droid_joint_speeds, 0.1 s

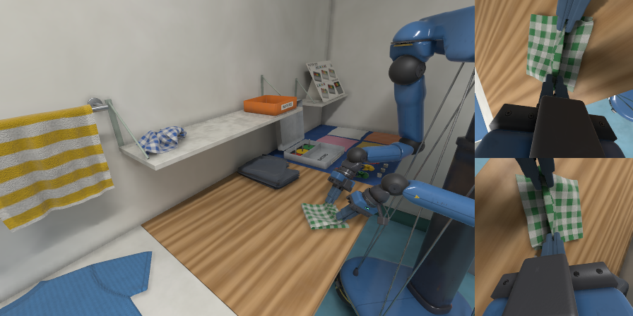R joints -14 -29 127 7 -60 -80, 379 -116 822, 57 25 -78, 82 -4 58, 3. L joints -39 -18 120 -6 -63 -59, 386 -8 824, 54 -32 -78, -81 5 -58, 9. Torso joints 662. Base. Camera 811 650 1408, -6 -91 -41, -99 9 -6

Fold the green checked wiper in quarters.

[-0.11, -0.13, -0.13, -0.08, 0.38, 0.08, 1.00, -0.08, -0.12, -0.12, -0.12, 0.35, 0.13, 0.95, 0.000, 0.000, 0.000, 0.00]
